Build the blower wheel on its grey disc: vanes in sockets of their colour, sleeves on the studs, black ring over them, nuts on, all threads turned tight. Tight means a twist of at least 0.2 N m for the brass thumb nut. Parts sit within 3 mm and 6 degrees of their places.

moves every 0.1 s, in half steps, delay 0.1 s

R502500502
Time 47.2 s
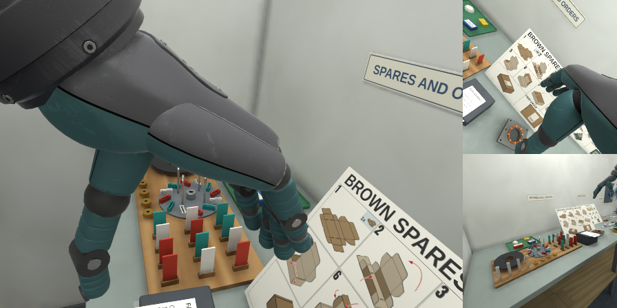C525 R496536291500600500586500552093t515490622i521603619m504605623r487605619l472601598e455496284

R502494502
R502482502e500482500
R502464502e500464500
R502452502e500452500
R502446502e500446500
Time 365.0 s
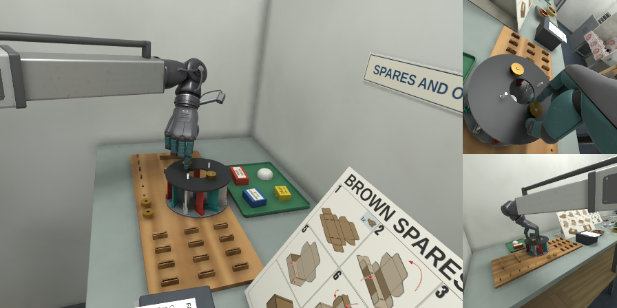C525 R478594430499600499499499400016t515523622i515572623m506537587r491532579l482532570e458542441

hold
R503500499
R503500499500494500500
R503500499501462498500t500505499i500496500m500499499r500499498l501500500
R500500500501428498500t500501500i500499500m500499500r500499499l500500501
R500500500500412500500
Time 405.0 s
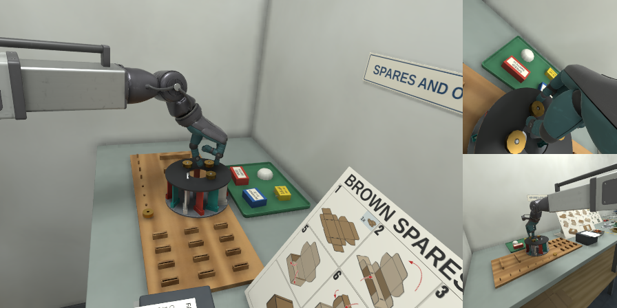C525 R492594432498600498590502543010t516527622i515571623m506533579r491529572l482531564e448541406

R504498500504386500500t500504500i500498500r500501503l500501504
R504500500504384500500i500498500m500501501
R504500501504384501500t500498500i500498500
R504498501504400501500t499498500i500497500
R504498500501476503500i500497500
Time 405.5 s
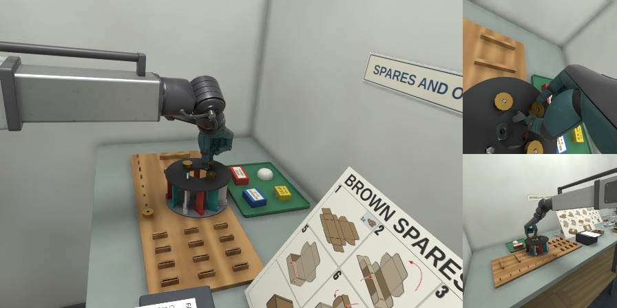C525 R492594432500600499510501599009t516528622i515568623m506536587r491531579l482532570e468542393

R503500499501558503500i500497500
R498500499501604503500i501496499
R498500499500616500500t500505499r500500499
R501500498500616500500t501510497i501490498m500499496r500499496l501499498
R501500498501614498500t501514496i501486497m500498496l501499496
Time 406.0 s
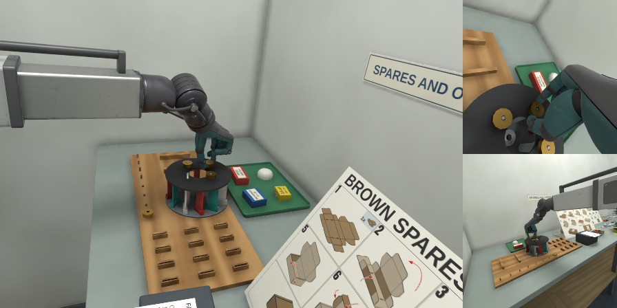C525 R492594432498600499565502576007t515529622i516566622m506536587r491531578l482532570e459541395

R503498499499616497500t502512496i502486497m500498496r500499496l502499496
R503498499499616497500t501511497m501498496r500499496l502500496
R503498499498616499500t501510497i502485497m501498496r500499496l502500496
R503498499498616499500m500499496r500499496l501499496
R503498499498618499500m500499496r500499496l500499496
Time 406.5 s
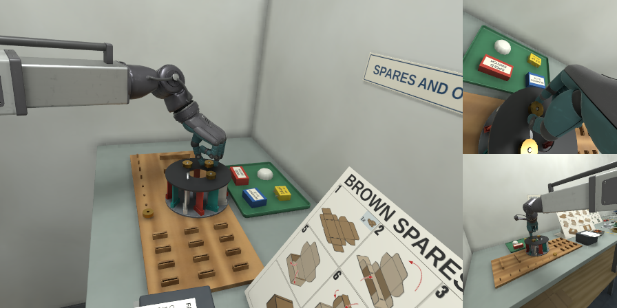C525 R492594432498600500599502484004t515530621i516565623m507533580r491530573l484531563e446541414

R501500498498618499500t501512496i502487497m500499496r500499496l500499496
R500500500497618501500m500499496r500499496
R500498500497616501500m500499496r500499496l500500498
R500498500497614501500m500499496r500500496
R500498500497600501500t502509497i501490498m500500498
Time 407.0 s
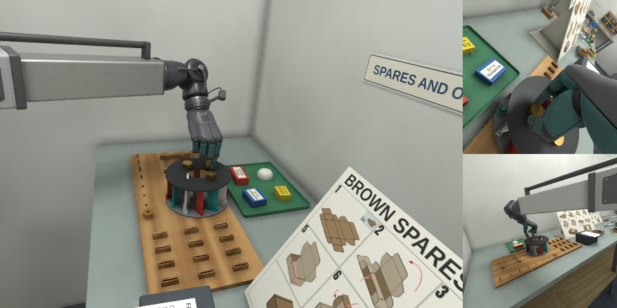C525 R492594432500600501546501411004t515529622i516565623m507532574r492528568l483530558e458542437

R500498500499526504500t500503499i500497499m500500501r500500501
R501498498499442502500t500499500i500501500m500501502r500500502l500500501
R499498497500396500500m500500502
R500500500500384500500t499499500m500500501
R502500501500382500500t499499500i501500500
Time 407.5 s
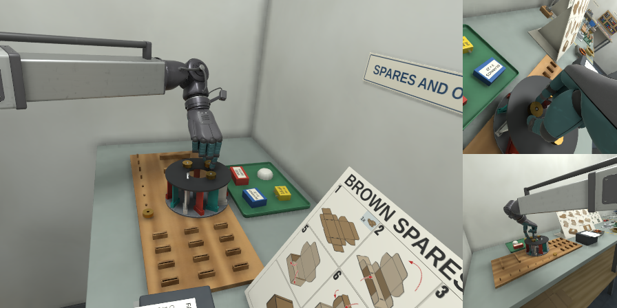C525 R492594432499600500544501410007t515528622i516567623m507532574r492528568l483530558e459542438

R503500499501384498500t500497500i500502500
R501500498501384498500i500502500
R501500498503384499500
R503500499503384499500t500498500i499501500m500500504r500501503l500499504
R503498499503384499500t501502500i499501500m499504512r500503510l499502513
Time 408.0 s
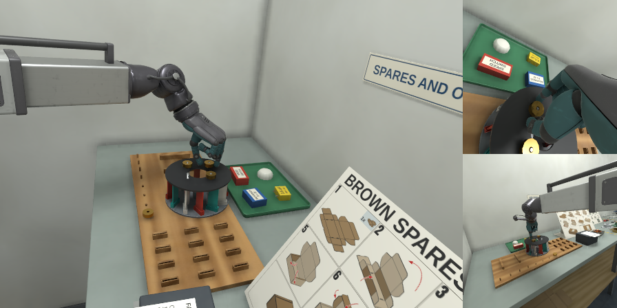C525 R492594432498600499600502492010t515525622i516569623m507532575r492528568l483530558e446541415

R503498499503384499500t500505500i499498500
R503498497503384499500
R505498498503384499500t500504500i500496500
R504498500504384500500t500504500i499500500
R504500501504384501500t500499500i500498500
